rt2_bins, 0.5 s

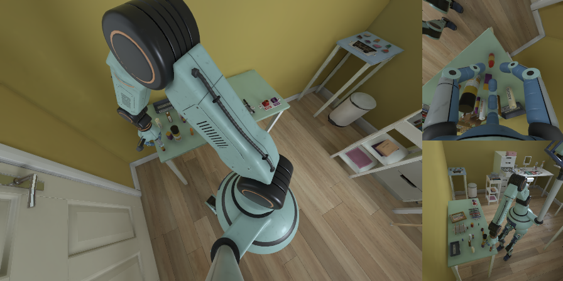R 446 133 104, 0 0 -100, 100 9 0, 31, tips 0 -24 146, 20 12 147, -20 12 146. Base. Camera 18 165 744, 34 -33 -88, -70 -72 0

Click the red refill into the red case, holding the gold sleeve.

0 128 125 110 128 128 142 198 128 128 128 128 128 128 128 128 128 128 128 128
